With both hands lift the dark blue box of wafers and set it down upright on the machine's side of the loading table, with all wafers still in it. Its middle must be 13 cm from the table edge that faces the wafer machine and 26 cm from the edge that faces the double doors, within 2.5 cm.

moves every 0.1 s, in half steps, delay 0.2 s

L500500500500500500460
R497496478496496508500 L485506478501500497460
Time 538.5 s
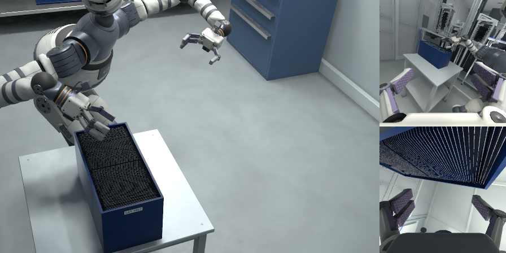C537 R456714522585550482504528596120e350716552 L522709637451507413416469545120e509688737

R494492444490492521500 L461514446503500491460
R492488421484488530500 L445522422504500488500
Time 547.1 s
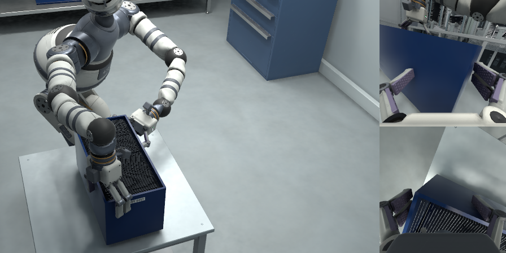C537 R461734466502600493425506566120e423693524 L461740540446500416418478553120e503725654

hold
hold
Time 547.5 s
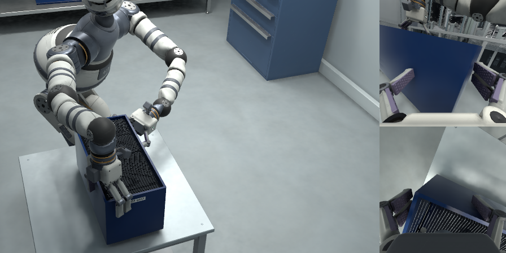C537 R461734466502600493425507566120e422693524 L461740540446500416418479553120e503725654

R491472508 L488472482
R481464508 L479462480
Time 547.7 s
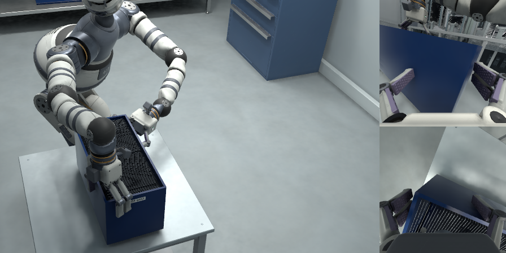C537 R461734466502600493425507566120e422693524 L461740540446500416418479553120e503725654

R471460507 L472456480504496507500
R463458506497500492500 L465454477
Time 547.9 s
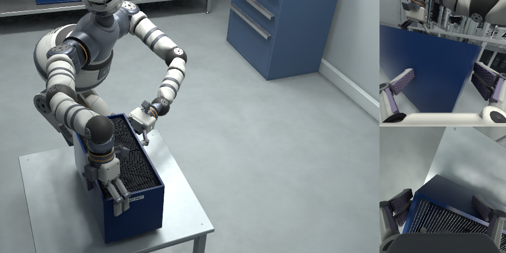C537 R459732465502600493425507566120e422692524 L459738540446500416418479553120e503725654

R455458504 L458456478
R450460505 L454460478507496507500
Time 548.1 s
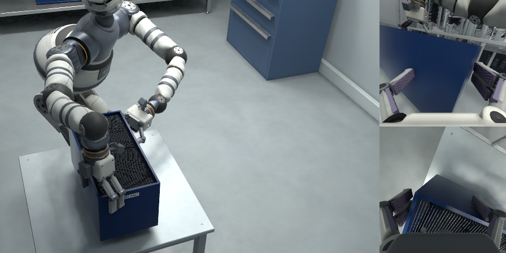C537 R456729465503600493425507566120e419691524 L456735539446500416418479553120e503723653

R451464506498500494500 L454464478
R450472505 L457470479507496507500
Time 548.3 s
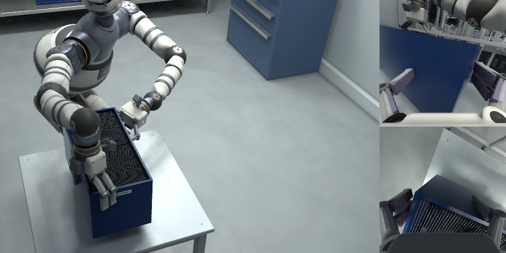C537 R449726464503600493426507567120e414690523 L450731539445500416418480553120e502722651

R450480505497500492500 L457480479504496507500
R450490505497500492500 L457490479504496507500
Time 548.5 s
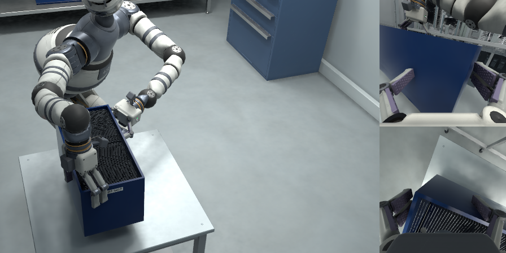C537 R445724464503600493426507567120e412690523 L446729538445500417418479554120e501721650

R448500506497500492500 L455498480
R448510506498500494500 L455508480507498507500
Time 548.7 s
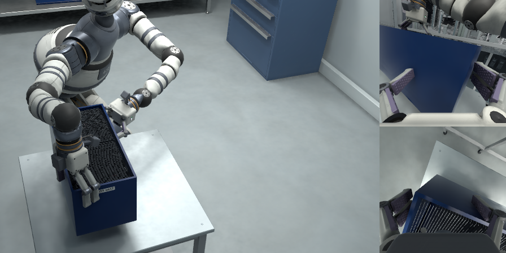C537 R440724463503600493427507568120e409690523 L442729537444500417419480554120e500721648

R448516506498500494500 L457516479
R456522506497500492500 L459524479
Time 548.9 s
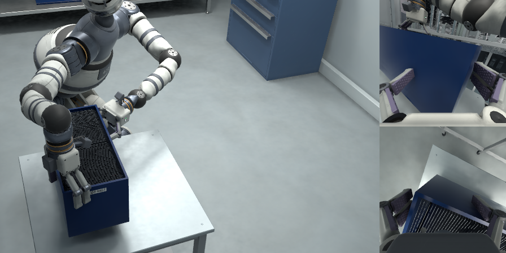C537 R434725463503600493427507568120e404692523 L437730537444500417419480555120e497723647

R462526509 L465526480
R474526508 L476526482507496507500
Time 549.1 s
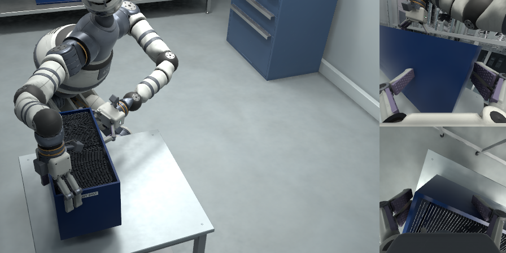C537 R429728462503600493428507569120e399694523 L432733536443501418419480556120e494725645

R482524510 L484524484
R492518510 L492518484
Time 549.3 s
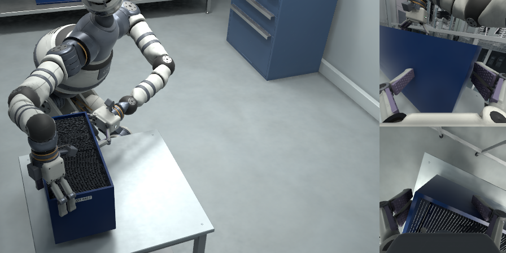C537 R425733462503600493428507569120e393696524 L428738536443501418420480556120e490730644

R498510511 L495510486
R502504511 L501504487
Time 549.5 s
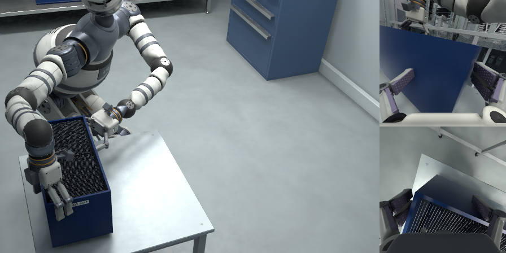C537 R424736462503600493428507569120e392697524 L427741536442501418420480556120e489731644

R502500511498498494500 L502500489504494507500
R500498507498500497500 L503498491504496507500
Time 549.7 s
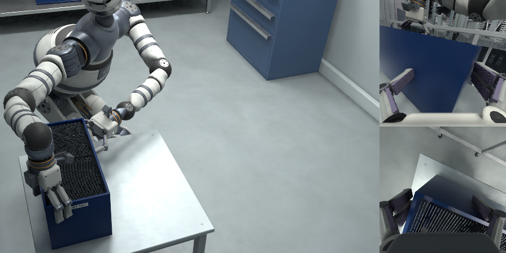C537 R423738462503600493428507569120e391698524 L427743536442501418420480556120e488733644

R499498506497500499500 L503500493503498505500
R498498504 L502502496
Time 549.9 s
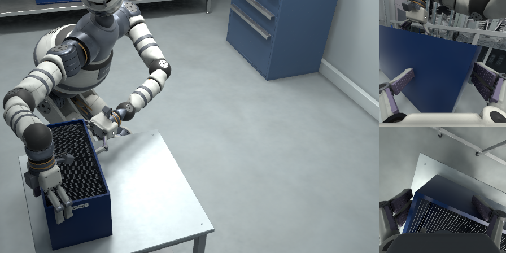C537 R423738462504600493428508569120e391698524 L427743536443501418420480556120e488734644

R498500501 L500502500501498504500
R498500497500500500500 L500502507
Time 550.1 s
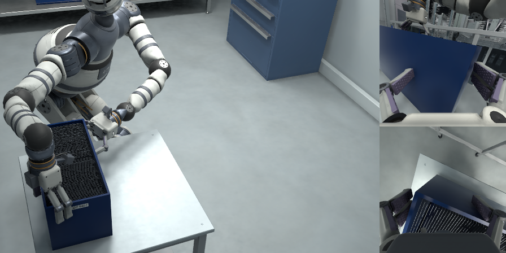C537 R423738462503600492428508569120e391698524 L427743536443501418420480556120e488734644

R499500491 L499502513501500502500
R499500491 L501500512
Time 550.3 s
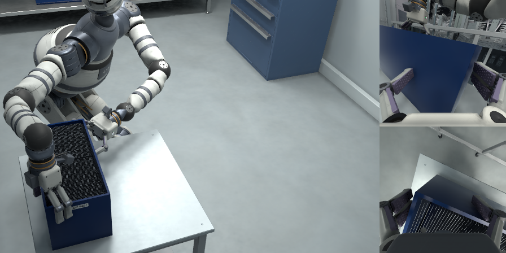C537 R423738462503600493428508569120e391698524 L427744536443500418419480556120e487735645

L501500504
hold
